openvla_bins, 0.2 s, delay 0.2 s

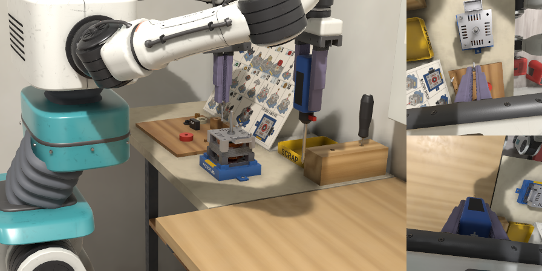R 204 -68 1273, -2 95 31, -41 -29 86, 42. L 46 -95 1617, -2 95 32, -91 12 -40, 8. Base. Camera 575, 2 -95 -31

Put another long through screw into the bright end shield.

128 128 128 128 128 128 55 122 131 112 128 128 128 0 128 128 128
